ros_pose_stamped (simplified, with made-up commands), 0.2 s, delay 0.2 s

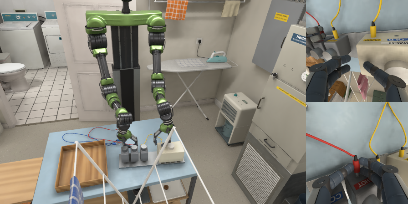R 647 -64 918, 7 48 -88, 9 87 48, 9, tips 0 -14 145, 12 12 146, -12 12 146. L 725 90 986, 16 -42 -90, 35 87 -34, 26, tips 0 22 146, 12 -21 146, -12 -21 147. Base. Camera 1575 -203 1889, -80 23 -55, 25 97 4
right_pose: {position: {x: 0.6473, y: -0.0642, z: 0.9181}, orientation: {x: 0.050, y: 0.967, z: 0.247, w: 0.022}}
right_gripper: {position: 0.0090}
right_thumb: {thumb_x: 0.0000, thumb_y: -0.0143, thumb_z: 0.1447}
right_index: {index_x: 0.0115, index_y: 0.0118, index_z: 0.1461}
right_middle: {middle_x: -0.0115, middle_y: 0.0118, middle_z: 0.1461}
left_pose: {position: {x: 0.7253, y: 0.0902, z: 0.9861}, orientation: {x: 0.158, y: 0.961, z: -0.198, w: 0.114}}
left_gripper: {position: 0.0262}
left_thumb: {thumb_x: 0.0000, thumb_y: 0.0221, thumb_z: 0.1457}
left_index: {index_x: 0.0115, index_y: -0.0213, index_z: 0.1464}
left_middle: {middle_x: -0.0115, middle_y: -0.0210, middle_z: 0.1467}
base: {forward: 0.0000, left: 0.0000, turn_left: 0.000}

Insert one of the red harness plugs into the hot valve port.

right_pose: {position: {x: 0.6432, y: -0.0632, z: 0.9171}, orientation: {x: 0.058, y: 0.966, z: 0.246, w: 0.042}}
right_gripper: {position: 0.0169}
right_thumb: {thumb_x: 0.0000, thumb_y: -0.0184, thumb_z: 0.1449}
right_index: {index_x: 0.0115, index_y: 0.0158, index_z: 0.1462}
right_middle: {middle_x: -0.0115, middle_y: 0.0148, middle_z: 0.1461}
left_pose: {position: {x: 0.7215, y: 0.0906, z: 0.9668}, orientation: {x: 0.158, y: 0.961, z: -0.198, w: 0.114}}
left_gripper: {position: 0.0260}
left_thumb: {thumb_x: 0.0000, thumb_y: 0.0224, thumb_z: 0.1455}
left_index: {index_x: 0.0115, index_y: -0.0219, index_z: 0.1465}
left_middle: {middle_x: -0.0115, middle_y: -0.0212, middle_z: 0.1468}
base: {forward: 0.0000, left: 0.0001, turn_left: 0.000}
